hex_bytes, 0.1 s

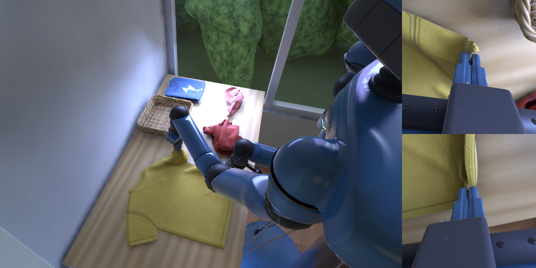R 157 990 618, -10 99 5, 32 -2 95, 2. L -78 973 777, -6 99 8, 66 -2 76, 3. Base. Camera 1036, 2 75 66, 100 -3 0

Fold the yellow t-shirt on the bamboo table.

8007D27E67BD81880EF9D7D777A78579A848786FC2800800800
